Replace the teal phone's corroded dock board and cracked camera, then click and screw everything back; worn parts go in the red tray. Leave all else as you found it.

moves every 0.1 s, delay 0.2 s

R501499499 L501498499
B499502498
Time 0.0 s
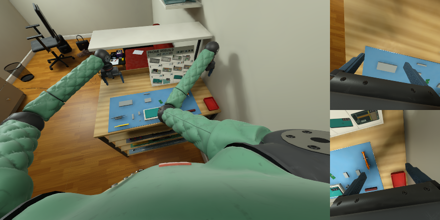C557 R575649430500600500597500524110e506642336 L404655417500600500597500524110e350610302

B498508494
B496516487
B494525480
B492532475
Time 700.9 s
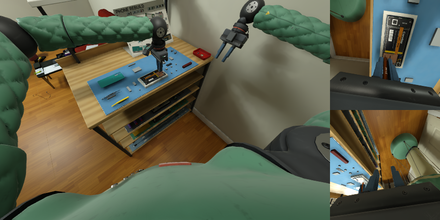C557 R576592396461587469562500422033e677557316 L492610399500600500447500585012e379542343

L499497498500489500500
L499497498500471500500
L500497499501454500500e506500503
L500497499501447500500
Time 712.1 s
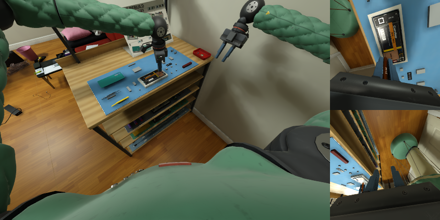C557 R576592396461587469562500422033e677557316 L492610399500600500481500598012e384520342

L500500499500501500500
L499501499500506500500
L499501498500525500500e504509504
L499500498500544499500
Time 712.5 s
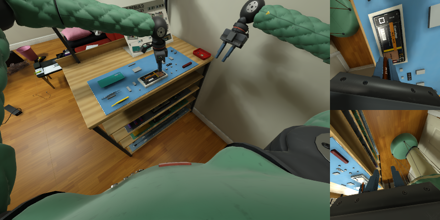C557 R576592396461587469562500422033e677557316 L493610399500600499481501598012e384521342

L499500499500553500500e501515504
L499500499500555500500
L499500499500556499500e502515504
L499500499500555499500
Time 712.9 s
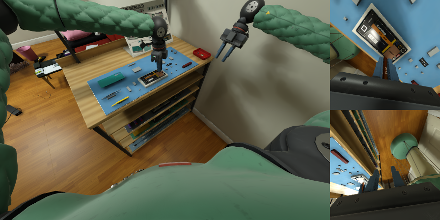C557 R576592396461587469562500422033e677557316 L493610399500600500544500590012e383523342

L499500499500555500500e502515504
L500500499500556500500
L500500499500555499500e503514504
L499500499500555499500
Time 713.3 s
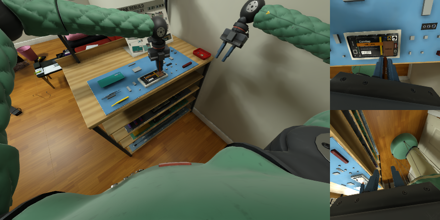C557 R576591396461587469562500422033e677557316 L492610399500600499596500528012e382528343

L499500498500555499500e502512503
L499500498500556499500
L500500499500556500500e505510504
L500500499500556500500
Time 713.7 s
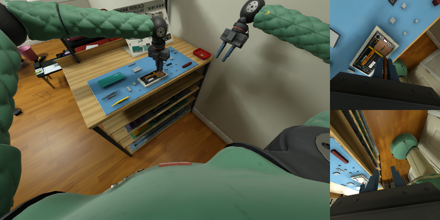C557 R576592396461587469562500422033e677557316 L492610399500600499586499449012e381532343

L500500499501556499500e503511503
L499500498500556499500
L499500499500556499500e503511503
L499500499500555500500
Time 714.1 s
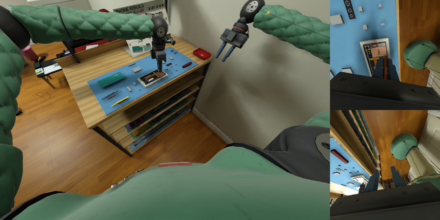C557 R576592396461587469562500422033e677557316 L492610399500600499520499402012e381534343

L500500499501555500500e504509503
L500500498501555499500
L500500498500556499500e504510503
L499500499500554500500
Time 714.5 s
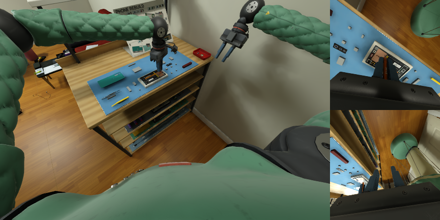C557 R576592396461587469562500422033e677557316 L492610399499600500441499419012e380537343

L500500499500555500500e504509503
L499500499500555499500
L499500499500555499500e503507502
L499500498500555499500
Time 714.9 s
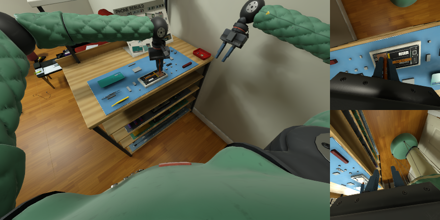C557 R576592396461587469562500422033e677557316 L492611399499600500401499489012e380539343

L500500499500554500500
L500500499500552500500e505506503
L499500499500539500500
L499500499501524499500
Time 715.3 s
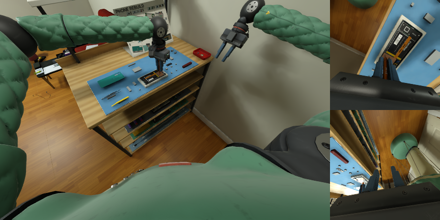C557 R576591396461587469562500422033e677557316 L493610399500600500424500565012e379541343

L499500499500511499500
L499500499500503500500
hold
hold
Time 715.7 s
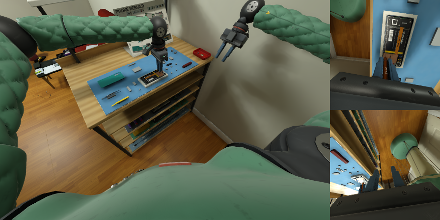C557 R576591396461587469562500422033e677557316 L492610399500600499448501585012e379542343

L499498499500496500500
L499497499500489500500
L499497499500471500500
L500497498501454500500e504499502
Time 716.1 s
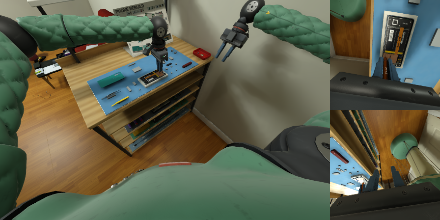C557 R576591396461587469562500422033e677557316 L492610399500600500444500583012e379542343

L500497498501446500500
L499497499500445500500e507496503
L499499499500445500500
L499499499500444500500
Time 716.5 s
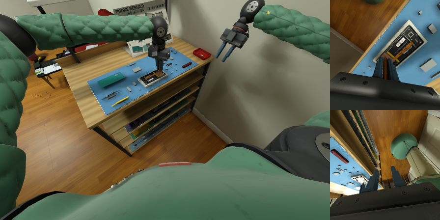C557 R576592396461587469562500422033e677557316 L493610398500600500405500531012e379541343

L499499498500446500500e506499503
L499498499500445500500
L500498499500445500500e507496503
L500499499500445500500
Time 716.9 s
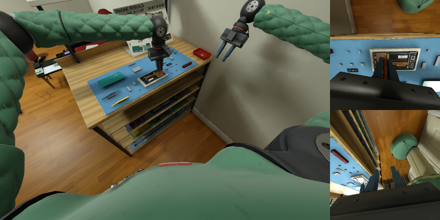C557 R576591396461587469562500422033e677557316 L492610398500600500413500450012e379538343

L500498499500444501500
L499499498499445500500e506499503
L499498498500445500500
L499498499500444500500e507497503
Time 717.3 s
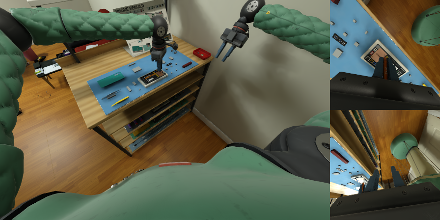C557 R576591396461587469562500422033e677557316 L493610399500600500478499402012e380536343

L500499499500444500500
L500498499500446500500e507497503
L499498499500446500500
L499498499500444500500e505497502
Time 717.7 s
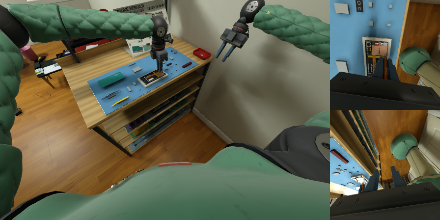C557 R576591396461587469562500422033e677557316 L493610399500600499557499418012e381533343

L499499498500444500500
L500498498500446500500e506495502
L499498499500445500500
L499498499500445500500e506495502
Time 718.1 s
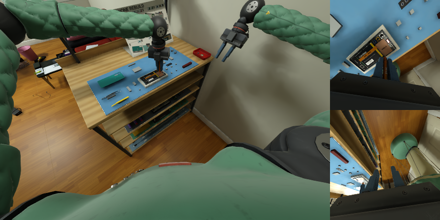C557 R576592396461587469562500422033e677557316 L493610398500600499599500486012e381530343

L499499499500444500500
L499498499500445500500e507493502
L499498499500445500500
L500497499500445500500e508492502
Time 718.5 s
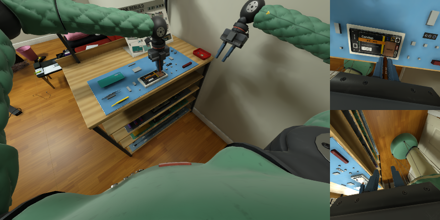C557 R576592396461587469562500422033e677557316 L492610398500600499577500564012e382526342

L499499499500445500500
L499498499500449501500
L500498499500465500500e509496503
L500499499500481500500
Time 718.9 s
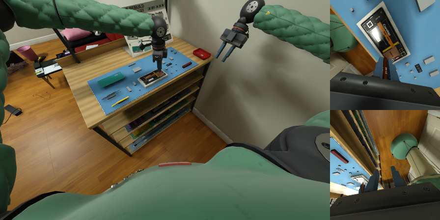C557 R576592396461587469562500422033e677557316 L492610399500600500506500600012e383521342

L499499498500493500500
hold
hold
hold
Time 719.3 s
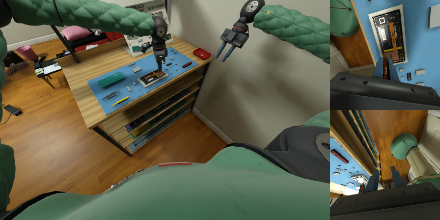C557 R576591396461587469562500422033e677557316 L492610399500600500479500598012e384519342

L500500499500501500500
L499502499500506500500
L499501499501525500500
L499501499501544500500e502516505
L499501499500553500500
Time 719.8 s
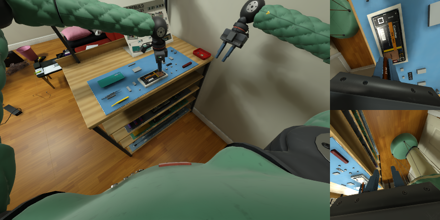C557 R576591396461587469562500422033e677557316 L492610399500600500488500599012e384519342

L499501499500555499500e500517504
L499501499500556499500
L499501499500556499500e501516504
L499501499500556500500
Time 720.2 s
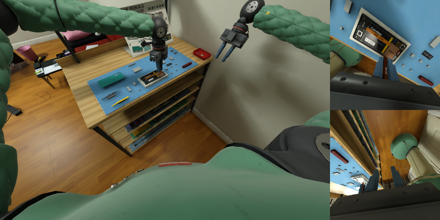C557 R576592396461587469562500422033e677557316 L492610399500600500561500579012e383524342

L499501499500556500500e503514504
L499501499500555499500
L499501499500555499500e501515503
L499501499501556499500
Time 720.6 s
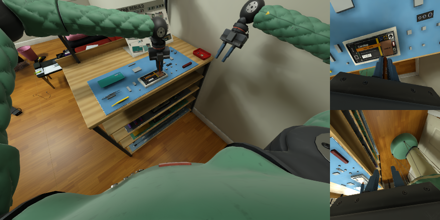C557 R576592396461587469562500422033e677557316 L492610399500600499600500509012e382528343

L500501499501555499500e502512503
L500501499500555500500
L500501499500556500500e504513504
L500500499500556499500
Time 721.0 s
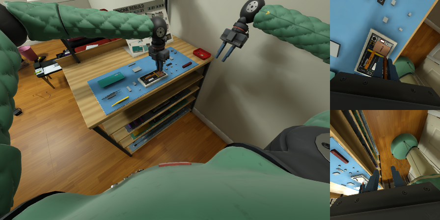C557 R576591396461587469562500422033e677557316 L492610399500600499574499432012e381532343

L499501498500557499500e501511502
L499501498501556499500
L499500498501555499500e504509503
L499500499500556500500
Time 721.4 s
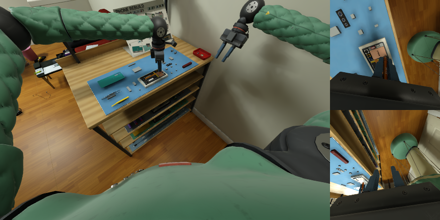C557 R576592396461587469562500422033e677557316 L492611399500600499500499400012e380535343

L500501499500555500500e506509504
L500500499500555500500
L499500498500555499500
L499500498500555499500e502510502
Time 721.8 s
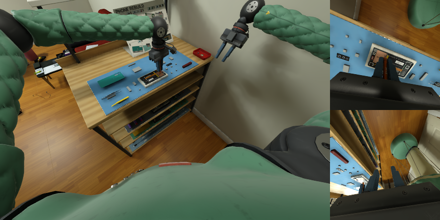C557 R576592396461587469562500422033e677557316 L492610399499600499426499433012e380537343

L499500499500555500500
L500500499500556500500e504509503
L500500499500555499500e505507503
L499501498500555499500
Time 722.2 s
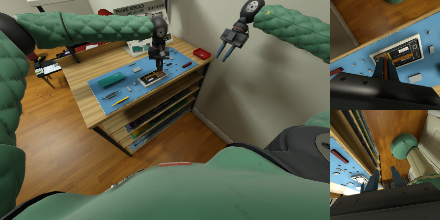C557 R576592396461587469562500422033e677557316 L492610399499600500400499509012e380540343

L499500498500552499500e503508502
L499500499500539500500
L499500499500523500500
L499500499500511500500
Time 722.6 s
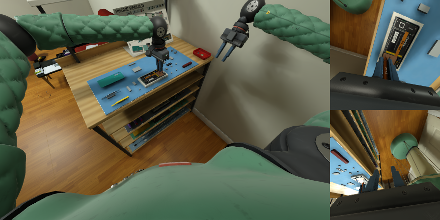C557 R576591396461587469562500422033e677557316 L492610399500600500435500576012e379541343

hold
hold
L499499499501495500500
L499497499501488500500
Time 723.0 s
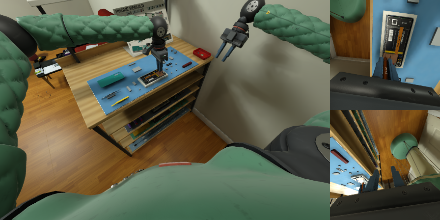C557 R576591396461587469562500422033e677557316 L492610399500600499448501585012e379541343

L499497499500471500500e504499502
L499497499500455500500
L499497498500447500500e506499503
L499498498500444500500
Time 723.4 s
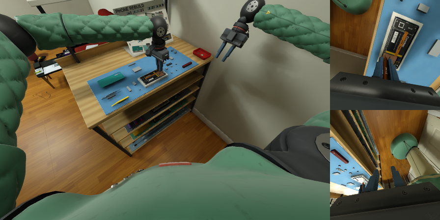C557 R576591396461587469562499422033e677557316 L492610399500600500424500566012e379541343

L499498499500444501500e506499503
L499500499500445501500
L500499499500445500500e507497503
L500499498500444500500
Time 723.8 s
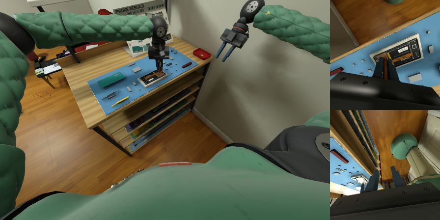C557 R576592396461587469562500422033e678557316 L492610399499600500401499489012e379539343

L500497499500444500500
L499498499500446500500e506499503
L499498499500445501500
L499498498500445501500e507496503
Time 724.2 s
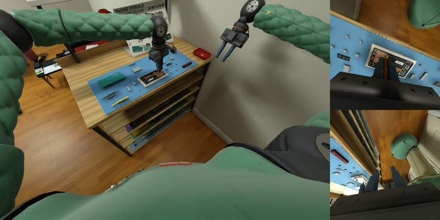C557 R576591396461587469562500422033e677557316 L492610399500600499441499419012e380537343

L500499498500445500500
L500498499500446500500e505497502
L499499499500445500500
L499498499500444500500e505497502
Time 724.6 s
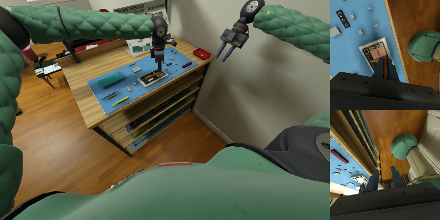C557 R576592396461587469562500422033e677557316 L492610398500600499519499402012e380534343

L499498499500445500500
L500498499500445500500e508495503
L500499498500444500500
L499498499500446501500e506495502
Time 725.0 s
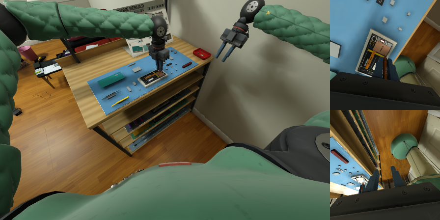C557 R576592396461587469562500422033e677557316 L492610399500600499586499449012e381531343

L499498499500445500500
L500498499500444500500e506495502
L499499498500445500500
L499498499500445500500e507493502
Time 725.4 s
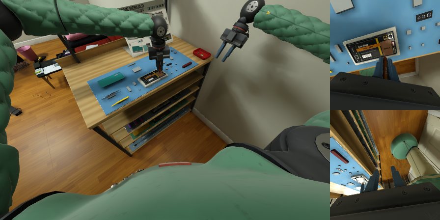C557 R576591396461587469562500422033e677557316 L493610399501600499596500528012e382528342

L499498499500444500500
L499498499500445501500e508492502
L499499499500446501500
L500498499500448500500e509492502
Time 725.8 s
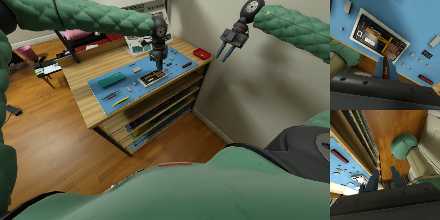C557 R576592396461587469562500422033e677557316 L492610399501600499544500590012e383523342

L500499499500464500500
L499498499501482500500
L499498499501494500500
L499498498500498500500
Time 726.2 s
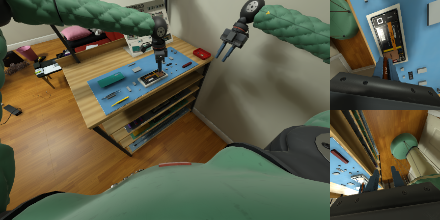C557 R576592396461587469562500422033e677557316 L492610399500600499483501599012e385518342

hold
hold
L500500499500501500500
L500502499500506500500
L499502499500525500500
